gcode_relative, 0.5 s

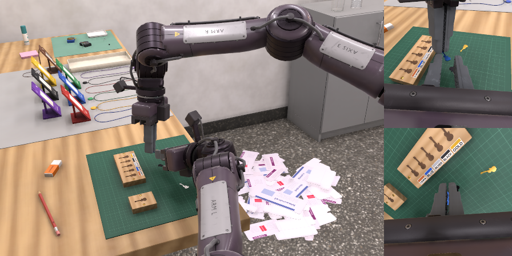R 658 -243 54, 2 20 -98, -4 -98 -20, 2. L 616 -230 51, 80 -49 -35, -58 -80 -18, 18. Camera 290 539 567, 27 -84 -48, -96 -29 -4

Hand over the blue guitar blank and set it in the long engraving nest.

T1 G91 G1 X0.0 Y0.0 Z0.0 A0.0 B0.0 C0.0 S4.0
T2 G91 G1 X3.8 Y-2.6 Z0.8 A0.0 B0.1 C0.5 S15.0
